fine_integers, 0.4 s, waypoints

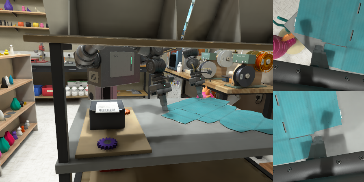R 603 -130 15, 34 0 -94, 0 -100 0, 0. L 603 236 15, 34 0 -94, 0 -100 0, 0. Base. Camera 1087 -805 289, -69 69 -23, 70 72 3
60336,-12953,1471,30896,-51,5473,0,60281,23624,1473,-30888,37,-5495,0,0,0,0

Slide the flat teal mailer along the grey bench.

57968,-14919,1060,30970,-207,5406,25,58202,20048,1147,-30965,129,-5443,0,33,0,25
